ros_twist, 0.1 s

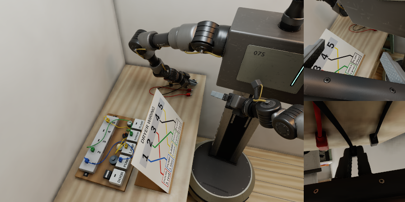R -200 -340 31, -50 63 -60, -79 -62 0, 12. L 187 -128 387, -52 -69 -50, -40 72 -57, 110. Base. Camera 807 -136 1058, -57 -30 -77, -40 91 -6

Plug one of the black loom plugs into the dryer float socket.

right_twist: {linear: {x: 0.021, y: -0.018, z: 0.101}, angular: {x: 0.00, y: 0.00, z: 0.00}}
right_gripper: {position: 0.000}
left_twist: {linear: {x: 0.000, y: 0.000, z: 0.000}, angular: {x: 0.00, y: 0.00, z: 0.00}}
left_gripper: {position: 0.110}
cmd_vel: {linear: {x: 0.000, y: 0.000}, angular: {z: 0.00}}
